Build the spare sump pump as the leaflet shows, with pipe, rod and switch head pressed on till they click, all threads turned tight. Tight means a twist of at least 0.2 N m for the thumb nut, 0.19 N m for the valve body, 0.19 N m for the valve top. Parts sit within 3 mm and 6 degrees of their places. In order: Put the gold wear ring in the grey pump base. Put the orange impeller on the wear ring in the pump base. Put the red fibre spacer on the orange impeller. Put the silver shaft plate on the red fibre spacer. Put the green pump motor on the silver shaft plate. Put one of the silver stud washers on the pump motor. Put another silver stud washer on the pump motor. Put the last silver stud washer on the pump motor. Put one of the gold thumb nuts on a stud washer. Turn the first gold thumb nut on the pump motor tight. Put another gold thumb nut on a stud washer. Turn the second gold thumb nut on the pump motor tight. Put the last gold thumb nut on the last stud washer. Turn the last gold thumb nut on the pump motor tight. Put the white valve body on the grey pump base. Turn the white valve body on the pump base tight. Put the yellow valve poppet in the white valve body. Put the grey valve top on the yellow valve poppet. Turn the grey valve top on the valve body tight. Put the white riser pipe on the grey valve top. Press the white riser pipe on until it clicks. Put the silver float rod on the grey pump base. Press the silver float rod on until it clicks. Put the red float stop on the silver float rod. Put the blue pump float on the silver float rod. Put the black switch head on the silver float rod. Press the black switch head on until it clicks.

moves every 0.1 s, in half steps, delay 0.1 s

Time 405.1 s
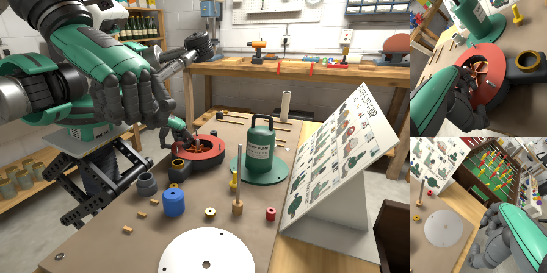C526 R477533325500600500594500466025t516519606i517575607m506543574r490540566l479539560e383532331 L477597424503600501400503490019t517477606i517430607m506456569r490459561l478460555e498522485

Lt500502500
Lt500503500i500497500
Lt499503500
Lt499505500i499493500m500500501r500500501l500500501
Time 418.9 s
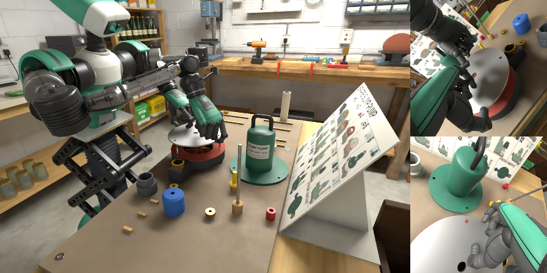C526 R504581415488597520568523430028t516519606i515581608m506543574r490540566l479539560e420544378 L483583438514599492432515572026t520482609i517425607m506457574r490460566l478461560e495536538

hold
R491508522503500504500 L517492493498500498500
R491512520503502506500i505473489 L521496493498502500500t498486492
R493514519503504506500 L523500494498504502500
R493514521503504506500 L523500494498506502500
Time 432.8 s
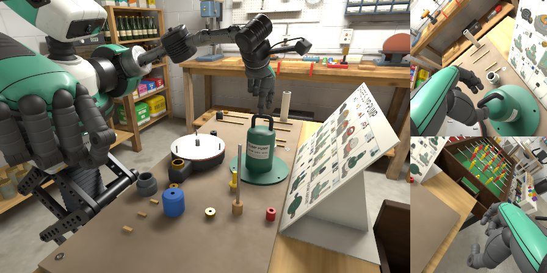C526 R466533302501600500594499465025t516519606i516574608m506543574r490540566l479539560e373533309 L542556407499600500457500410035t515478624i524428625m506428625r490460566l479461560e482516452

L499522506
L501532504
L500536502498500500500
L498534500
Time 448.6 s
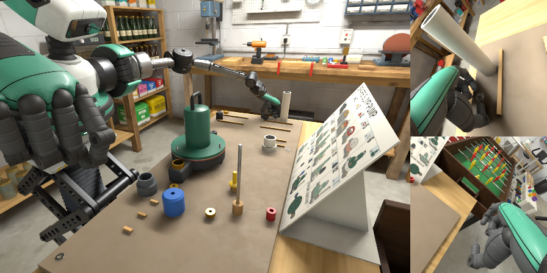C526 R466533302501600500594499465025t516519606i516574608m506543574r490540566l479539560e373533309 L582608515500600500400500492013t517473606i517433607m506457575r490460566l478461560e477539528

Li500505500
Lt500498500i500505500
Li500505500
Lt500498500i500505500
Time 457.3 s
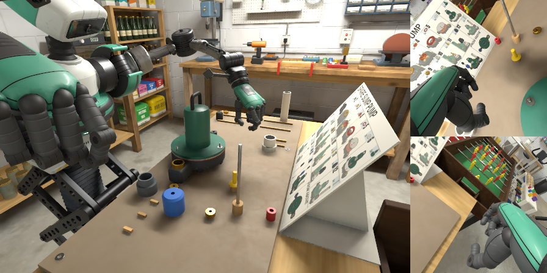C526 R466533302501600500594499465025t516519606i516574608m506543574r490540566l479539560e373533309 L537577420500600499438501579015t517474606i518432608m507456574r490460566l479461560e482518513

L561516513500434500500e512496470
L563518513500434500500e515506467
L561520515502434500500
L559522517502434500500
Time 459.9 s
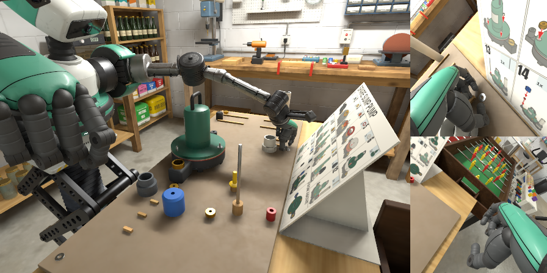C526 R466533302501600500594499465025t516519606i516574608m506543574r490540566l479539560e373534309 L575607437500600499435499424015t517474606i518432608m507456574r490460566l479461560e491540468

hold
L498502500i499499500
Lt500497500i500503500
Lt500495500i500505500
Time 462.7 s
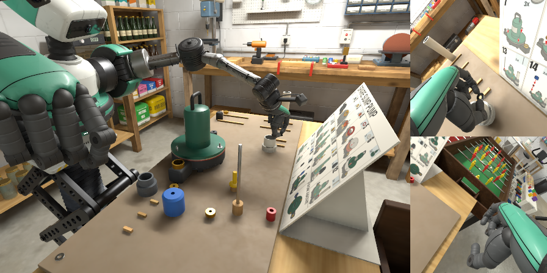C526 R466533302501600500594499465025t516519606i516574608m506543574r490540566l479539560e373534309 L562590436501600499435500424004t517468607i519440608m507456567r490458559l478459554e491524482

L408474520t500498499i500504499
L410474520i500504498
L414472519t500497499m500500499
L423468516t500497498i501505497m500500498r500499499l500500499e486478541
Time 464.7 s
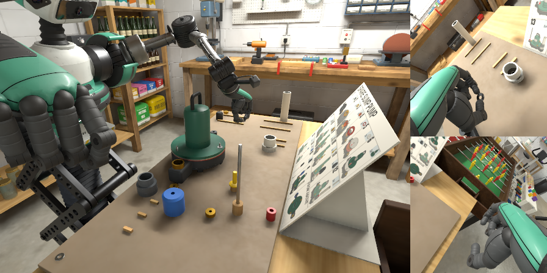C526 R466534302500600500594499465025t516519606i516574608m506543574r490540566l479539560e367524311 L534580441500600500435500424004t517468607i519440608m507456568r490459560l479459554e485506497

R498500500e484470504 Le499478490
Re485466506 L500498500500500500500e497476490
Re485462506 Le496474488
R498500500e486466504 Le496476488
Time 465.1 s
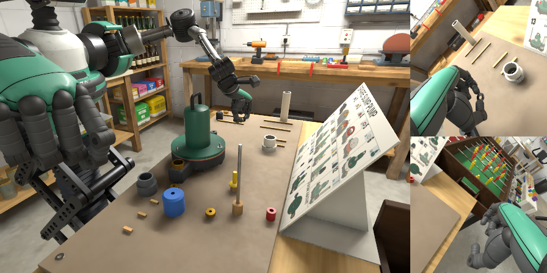C526 R466533302501600500594499465025t516519606i516574608m506543574r490540566l479539560e363516312 L534580441500600500435500424004t517468607i519440608m507456568r490459560l479459554e484501494

Re488474504 L498500500e497482490
R500500500e494484503 Le497488496
Re498486502 L502494498
L500498500
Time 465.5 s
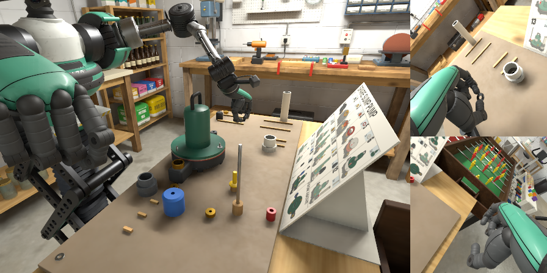C526 R466533302501600500594499465025t516519606i516574608m506543574r490540566l479539560e362512312 L534580441500600500435500424004t517468607i519440608m507456568r490459560l479459554e483498492

hold
hold
hold
hold
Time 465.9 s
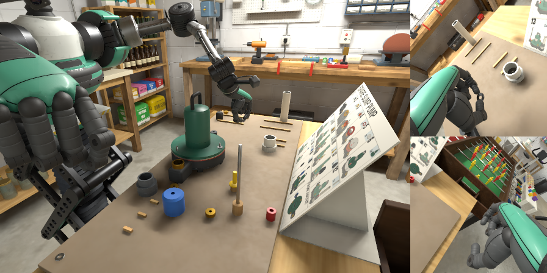C526 R466534302501600500594499465025t516519606i516574608m506543574r490540566l479539560e362512312 L534580441500600500435500424004t517468607i519440608m507456568r490459560l479459554e483498492

L498496500
L496486503500504500500
L493476505500508500500e498498525
L478466515500516500500e493498550
L459460526500528500500
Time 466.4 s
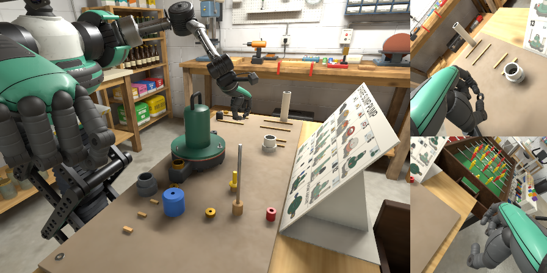C526 R466534302501600500594499465025t516519606i516574608m506543574r490540566l479539560e362512312 L532577442500600500432500427004t517468607i519440608m507456568r490459560l479459554e483497498

L438466530500540500500
L417484527500550500500e473504591
L407502516500556500500t501498498l500500501e472518585
L404514506500558502500t501497498i500504498e474526569
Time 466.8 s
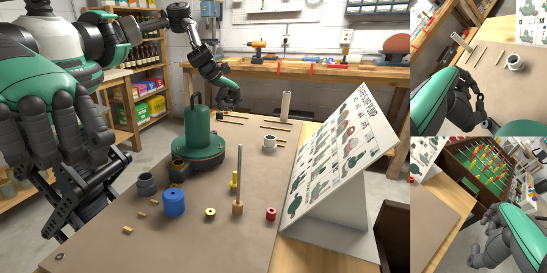C526 R466533302501600500594499465025t516519606i516574608m506543574r490540566l479539560e362512312 L518571448501600500412501452004t517468607i519440608m507456568r490459560l479459554e477497517

L407526498500554502500m500500499r500499499l500500499e478534558
L412536495500550500500m500500498e484538543
L429548497500540502500r500499498e488536528
L449552498500528502500t500498499i501503499e494538517
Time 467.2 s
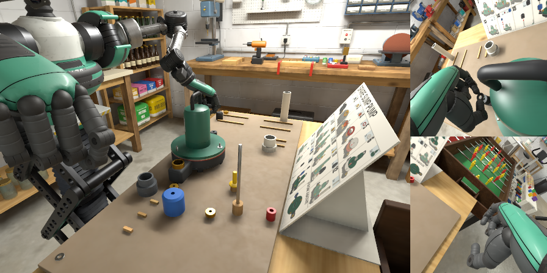C526 R466533302501600500594499465025t516519606i516574608m506543574r490540566l479539560e362512312 L499578447501600500401501490004t518468607i518440608m507456566r490458559l478459553e473504526

L472546500500516500500m500500501r500500501
L488532500498508500500l500500501
L498516500m500500502r500501502
hold
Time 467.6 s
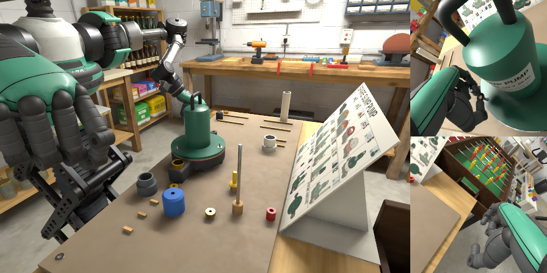C526 R466533302501600500594499465025t516519606i516574608m506543574r490540566l479539560e362512312 L493587446501600500400501501004t518468607i519440608m507456567r490458559l478459554e473509527

L500500500500500500500
hold
hold
L502504502502500500500
L504508501504498499500
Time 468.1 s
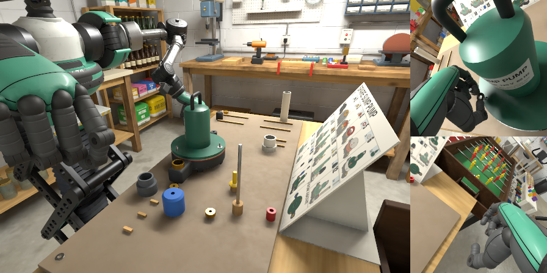C526 R466533302501600500594499465025t516519606i516574608m506543574r490540566l479539560e362512312 L493587447501600500400501501004t518468607i519440608m507456568r490459560l478459554e473509527

L502510500
L500512500502500500500
L500514500e500518502
L500514500
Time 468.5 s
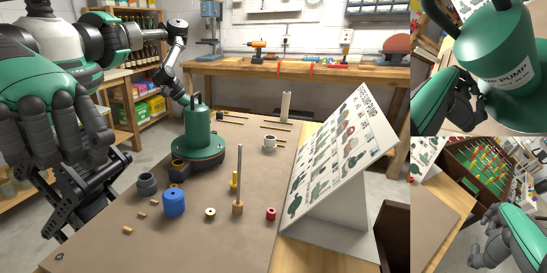C526 R466533302501600500594499465025t516519606i516574608m506543574r490540566l479539560e362512312 L494590447501600502400501500004t518468607i519440608m507456568r490459560l478459554e474511526

L500514502
L500514500t500499499
L500510500i500501500
R500498500 Lt500501500i500499500
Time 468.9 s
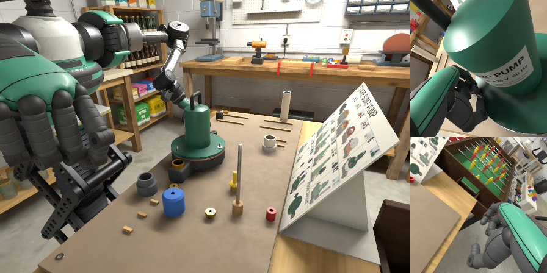C526 R466533302501600500594499465025t516519606i516574608m506543574r490540566l479539560e362512312 L494593447501600502400501500004t518468607i519440608m507456568r490459560l478459554e474513525

Lt500502500i500498500
L498498500t500503500i500497500
Lt500506501i499493500m500500502r500500502l500500502
Lt500504500m500500504
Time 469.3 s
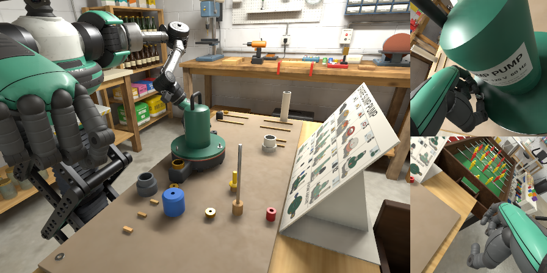C526 R466533302501600500594499465025t516519606i516574608m506543574r490540566l479539560e362512312 L494593447501600502400501500008t518470607i519438608m507456568r490459560l478459554e474513525

Lm500500505r500500503l500500503
hold
Lm499500503r500500502
Lt499500500r500500502l500500501
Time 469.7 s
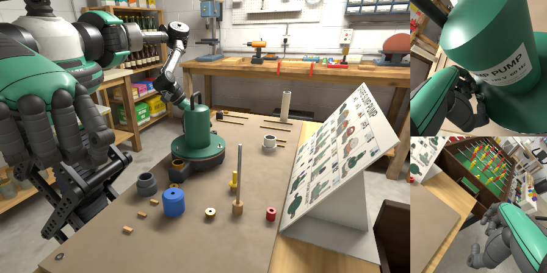C526 R466533302501600500594499465025t516519606i516574608m506543574r490540566l479539560e362512312 L494593447501600502400501500014t518473607i518433608m506456574r490459564l478460558e474513525

hold
hold
R491498507500498500500t501505500i501495500 L500486500r500501501l501501502
R480502515500496500500 L500470500
R465526525500494500500t500504500i500495500 L502456502500502500500l501501501
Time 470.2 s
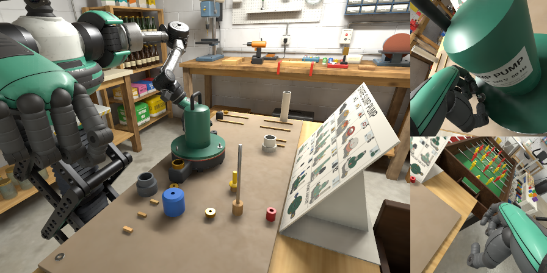C526 R464534303501600500594499466020t517522606i517571608m506543574r490540566l479539560e360512313 L494590447501600502400501500014t517474607i518433608m506456574r490460566l479460559e473512526

R453556535500494500500i500498500 L509446503500506500500
R445576541500494500500t500502500i500499500 L527432506500512500500
R445582541502494500500t500502499i501495498m500500499r500500499l500500499 L546424509500518500500
R447584540502494500500t501500500i500499500m500500501r499500500l499500500 L561422515498520500500
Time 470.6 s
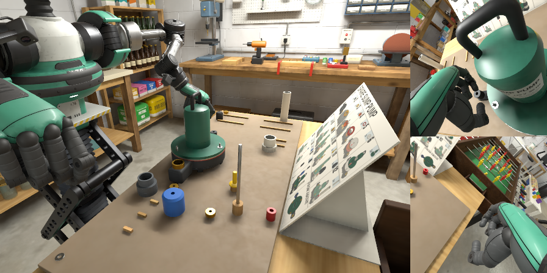C526 R453548311501600499596499470015t517525606i517568607m506543574r490540566l479539559e345512315 L500576448501600502400501509014t517474607i518433608m506456574r490460566l479461559e468509533

R449584540500494500500t500503499i500497499m500500499r500500499l500500499 L567424516498520500500
R451586540500494500500t500500501i500502501m500500501r500500501l500500501 L571426518500520500500
R451586540500494500500l501500500 L573426517500522500500
R451588538500494500500e461494520 L573426517498522500500e487484510
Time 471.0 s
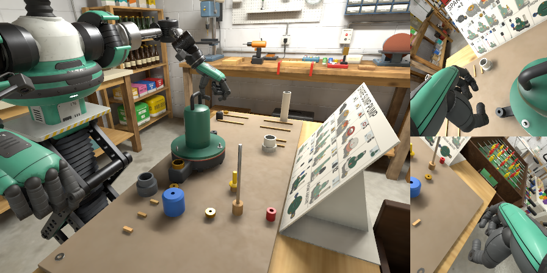C526 R442567319501600499597499475014t517526606i517567607m506543574r490540566l479539560e333510320 L515560452501600501403500524014t517474607i518433608m506456574r490460566l479461559e462507539

R451588538502494500500t500499500 L576428519498520500500
R453586535502494500500 L576428519500520500500
R453590535500494502500 L573430517500520500500
R458588533 L571434516500522498500
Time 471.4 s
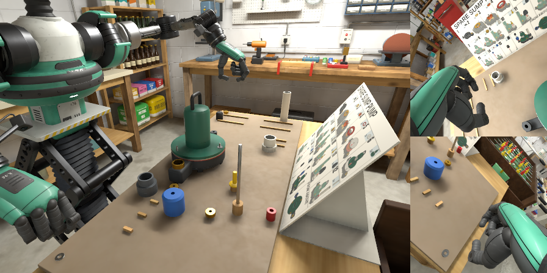C526 R431587327501600500598499479015t517525606i518568608m506543575r490540566l479539559e328509323 L530544457500600500408500539014t517474607i518433608m506456574r490460566l479461559e463503538

R466582527500496500500 L565440515500520498500
R477564520 L546456511500516500500
R487542510500496500500 L527474508500510500500
R494520503500498500500 L513488504
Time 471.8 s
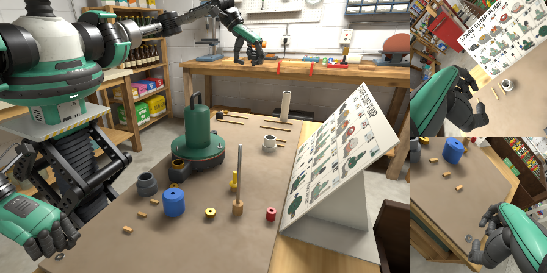C526 R426601331501600500598499482015t517525606i518568608m506543575r490540566l479539559e329510322 L541534459500600500413500550014t517474607i518433608m506456574r490460566l479461559e465501535

L502496502500502498500
hold
hold
hold
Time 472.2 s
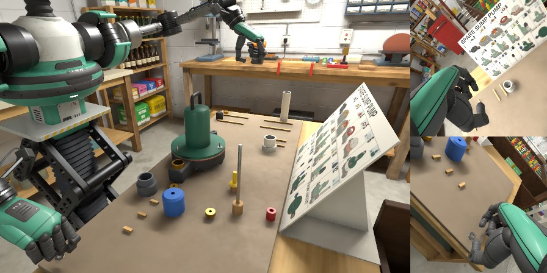C526 R426602331501600500598499482015t517525606i518568608m506543575r490540566l479539559e329510322 L541534459500600500414501551014t517474607i518433608m506456574r490460566l479461559e465501535

hold
hold
R502498498 L500500500
hold
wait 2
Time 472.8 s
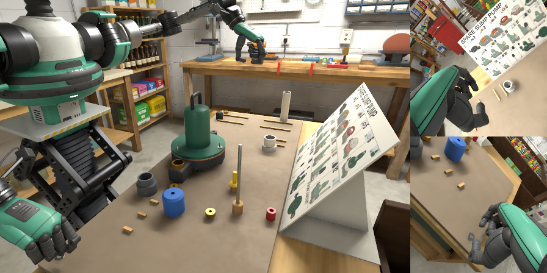C526 R426602331501600500598499482015t517525606i518568608m506543575r490540566l479539559e329510322 L541534459500600500414501551014t517474607i518433608m506456574r490460566l479461559e465501535

R498506500
R496514501
R498522500
R498528500
R498524498
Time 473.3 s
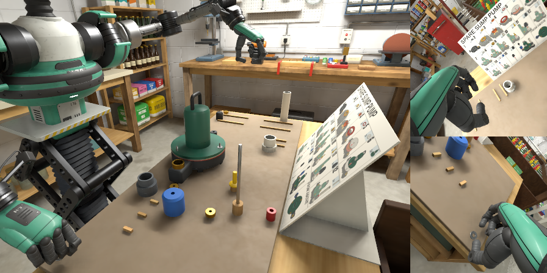C526 R426605331501600500598499482015t517525606i518568608m506543575r490540566l479539559e331512321 L541534459500600500414501551014t517474607i518433608m506456574r490460566l479461559e465501535

R500516500
R500508500
hold
Ri499501501
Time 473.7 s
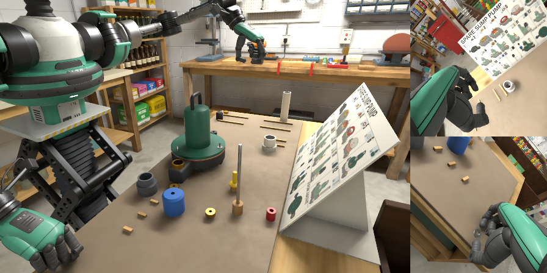C526 R426608331502600500598499482015t517525606i518568607m506543575r490540566l479539559e332513320 L541534459500600500414501551014t517474607i518433608m506456574r490460566l479461559e465501535

Rt501503501i500498501
Rt500505500i500496501
hold
Ri500495500
Rt500502500i500495500
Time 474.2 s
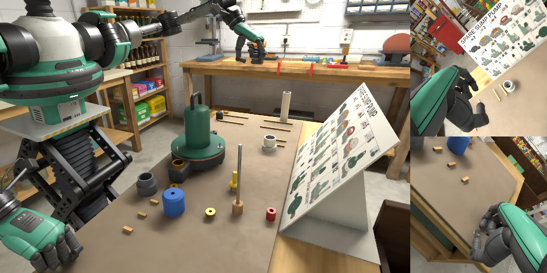C526 R426608331502600500598498482010t517530606i517565608m506543575r490540566l479539559e332513320 L541534459500600500414501551014t517474607i518433608m506456574r490460566l479461559e465501535

Ri501495500
Rt500502500i500495500
Rt501502500i501495500
Rt500503500
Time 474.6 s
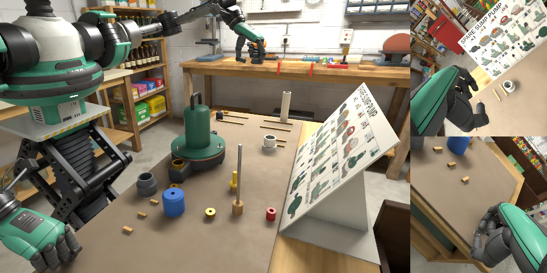C526 R426608331502600500598498482005t517532606i518561607m506543575r490540566l479539559e332513320 L541534459500600500414501551014t517474607i518433608m506456574r490460566l479461559e465501535

Rt500503500i500496500
Rt500500499i500499499m500500499r500500499
Rt501502498i501497498m500500497r500500497l500500498
hold
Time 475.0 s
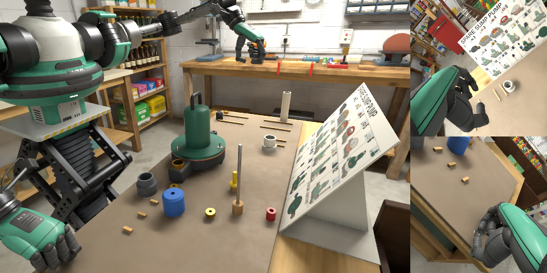C526 R426608331502600500598498482005t517532606i518560607m506543574r490540565l479539559e332513320 L541534459500600500414501551014t517474607i518433608m506456574r490460566l479461559e465501535

Rt501503499i501496499m500500497r500500497l501500497
Rt500503499i500496499m500500497r500500497
Rm500500497r500500497l501501497
Rm500500497r500500497
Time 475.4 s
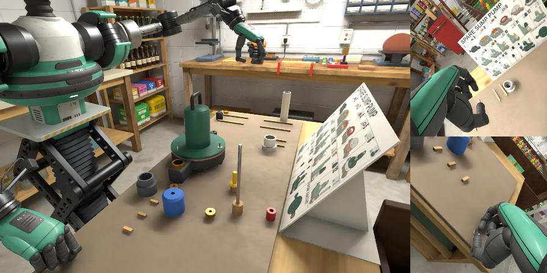C526 R426608331502600500598498482004t517533606i518561607m506543570r490540562l479539556e332513320 L541534459500600500414501551014t517474607i518433608m506456574r490460566l479461559e465501535

R498502500
R498490500m500500497r500501498l500501498
R500476502
R519464519500504500500
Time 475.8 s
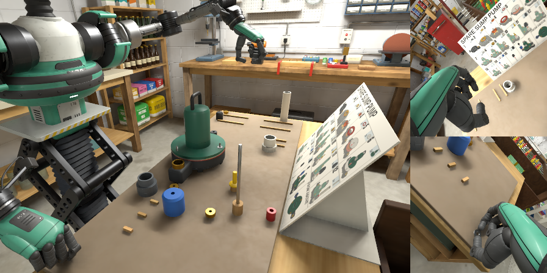C526 R426606331501600500598499482004t517533606i518560608m507543566r490541559l479541553e331512321 L541534459500600500414501551014t517474607i518433608m506456574r490460566l479461559e465501535

R538462541500508502500t500502499m500501499r500501499
R556468560500510502500t500501499i500497499m500501500r500501500l500500501
R566478573500510500500m500500501
R570482576500510500500m500500502r499500501
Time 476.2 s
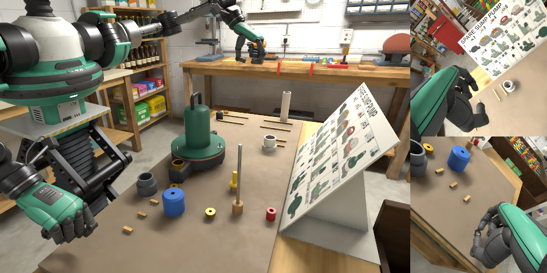C526 R436599344501600500597499475005t517533606i518560608m506544566r490541559l479541554e340517317 L541534459501600500414501551014t517474607i518433608m506456574r490460566l479461559e465501535

R568482579500512500500e603542474
R567480581500512498500e612536481
R563480584500512498500e618538492
R561480584500512500500t500502499
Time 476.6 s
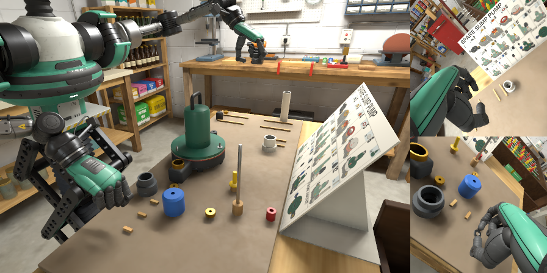C526 R450595362502600501594499467005t517533606i518560608m506544567r490541559l478541554e364526313 L541534459501600500414501551014t517474607i518433608m506456574r490460566l479461559e465501535

R559480584500512500500t500503499i501496499
R558478586500512500500i501495498m500500499r500501499
R556478587500512500500i501496498l500500499e623526540
R554476589500512500500i501496498m500500498e619520551
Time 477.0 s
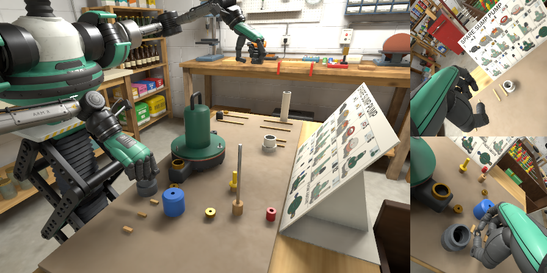C526 R462590381501600501591499458005t517532607i518560608m507544567r490542559l478541554e391533320 L541534459501600500414501551014t517474607i518433608m506456574r490460566l479461559e465501535

R552476589500512500500t501504498e610520562
R550476592500512500500r500500499e604518571
R546478592500514500500e597514580
R540484591500514500500l501500499e584514585
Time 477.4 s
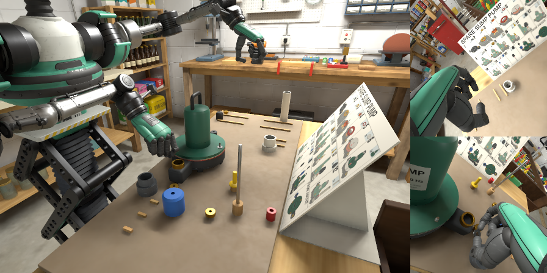C526 R473585401501600501586500449005t518532607i519560608m507544565r490542558l478541553e413537335 L541534459500600500414501551014t517474607i518433608m506456574r490460566l479461559e465501535

R533494584500512500500e569512583
R521506560500510498500m500500499
R511514533500506498500
R504510512
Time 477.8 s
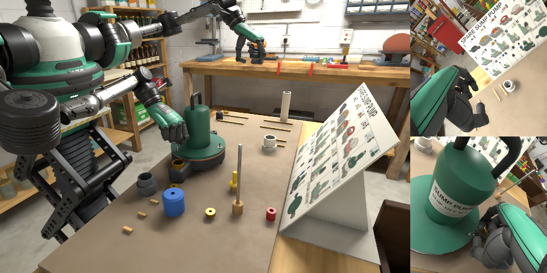C526 R478586414501600501581499442005t518532607i519560608m507544565r490542558l479541552e423540349 L541534460500600500414501551014t517474607i518433608m506456574r490460566l479461559e465501535

R500504502
hold
hold
hold
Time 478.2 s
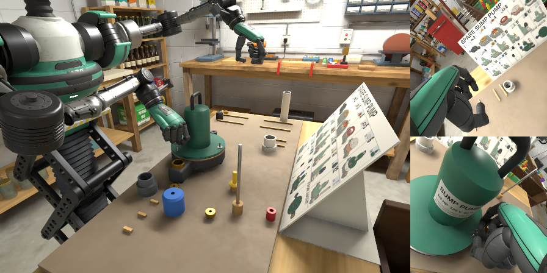C526 R478587415501600501582499442005t518532607i519560608m507544564r490542558l479541552e423540349 L541534459500600500414501551014t517474607i518433608m506456574r490460566l479461559e465501535

hold
R500504498500502500500
R502508498
R502510498498500500500
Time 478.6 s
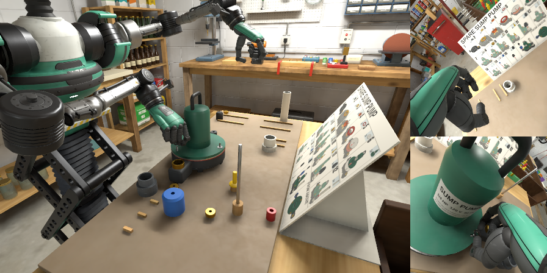C526 R478588414501600501581499441005t518532607i519560608m507544564r490542558l479541552e423540350 L541534459500600500414501551014t517474607i518433608m506456574r490460566l479461559e465501535

R500510500
R498512500
R498514500
R500516500
